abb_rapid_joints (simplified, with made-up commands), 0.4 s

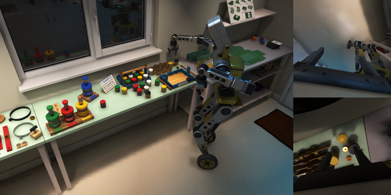R joints 76 65 -81 52 -92 84 -138, 465 -564 113, 0 1 -100, -82 -58 -1, 69. L joints 52 121 -29 126 -59 99 -162, 222 412 334, 0 0 -100, 0 -100 0, 110. Torso joints 412. Base. Camera 366 1722 1307, 13 -77 -62, -98 -17 1
T_ROB_R: MoveAbsJ [76.0,64.8,-80.5,52.2,-92.0,84.0,-138.2], v10, fine, tool0;
T_ROB_R: g_MoveTo 68.6;
T_ROB_L: MoveAbsJ [52.0,120.5,-29.3,126.2,-59.3,99.2,-161.9], v10, fine, tool0;
T_ROB_L: g_MoveTo 110.0;
Set_torso [411.6];
Set_base [0.0,0.0,0.0];

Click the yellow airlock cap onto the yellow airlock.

T_ROB_R: MoveAbsJ [69.4,57.2,-80.5,37.2,-90.1,76.5,-154.7], v200, fine, tool0;
T_ROB_L: MoveAbsJ [52.0,120.6,-29.4,126.2,-59.3,99.2,-161.9], v10, fine, tool0;
Set_base [-0.1,0.0,0.0];
